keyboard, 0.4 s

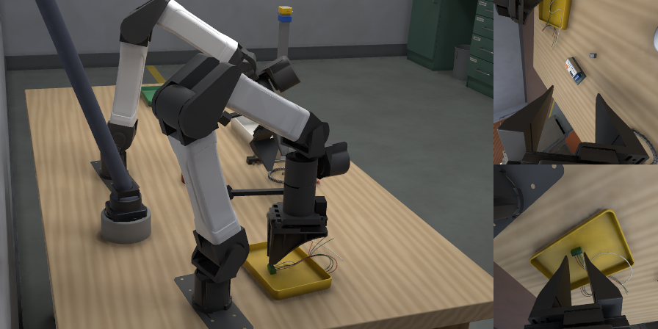R 74 637 1133, 1 100 -2, -7 2 100, 28. L 88 569 1442, 43 68 -59, -35 73 59, 75. Camera 1528, 2 38 93, 100 -4 0

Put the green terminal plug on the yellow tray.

R> d4 r58 w3 i1 l1 z47 L> x1
